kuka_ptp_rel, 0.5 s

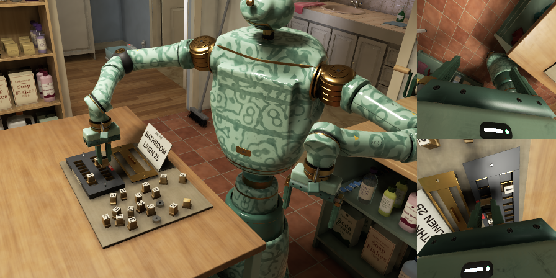R joints 71 67 -77 102 108 -98 -4, 445 -380 94, 0 0 -100, 93 -37 0, 20. L joints 77 70 -70 121 123 -116 89, 395 322 182, 0 0 -100, 0 -100 0, 110. Torso joints 348. Base. Camera 1166 506 799, -73 -47 -49, -56 83 4

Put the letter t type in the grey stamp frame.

R: PTP_REL {A1 -1.06, A2 1.07, A3 0.07, A4 0.28, A5 -0.71, A6 1.38, A7 -1.75}
R: GRIP(8.8)
L: PTP_REL {A1 0.04, A2 0.03, A3 -0.01, A4 0.11, A5 0.02, A6 -0.02, A7 0.10}
